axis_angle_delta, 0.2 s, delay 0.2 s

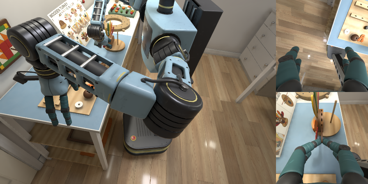R 334 -290 892, -17 -65 -74, -97 25 0, 0, tips 19 -7 131, 19 8 131, -19 38 131, -19 -38 131. L 420 344 1073, 0 0 -100, 0 -100 0, 112, tips 19 66 131, 19 -66 131, -19 -66 131, -19 66 131. Base. Camera 258 643 1468, -13 -64 -75, -99 11 8

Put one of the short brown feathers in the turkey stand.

right position: -0.6 -2.4 -1.6; rotation: -0.89 0.44 0.15 0.5; thumb: 0.0 0.8 -0.4; index: 0.0 -1.3 -0.6; middle: 0.0 0.0 0.0; ring: 0.0 0.0 0.0
left position: 0.0 0.0 0.0; rotation: 1.00 0.09 -0.03 0.1
base: 0.0 0.0 0.0
